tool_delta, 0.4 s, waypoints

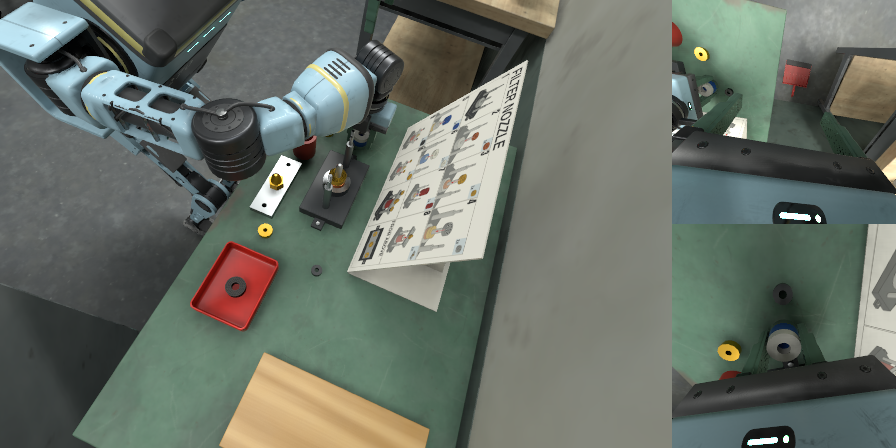R 123 635 534, 0 100 1, 92 0 -39, 38. L 145 454 743, 0 100 0, 43 0 90, 110. Base. Camera 650, 9 90 43, 99 -10 0

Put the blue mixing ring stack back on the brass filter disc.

R497499449500500500490 B500500500
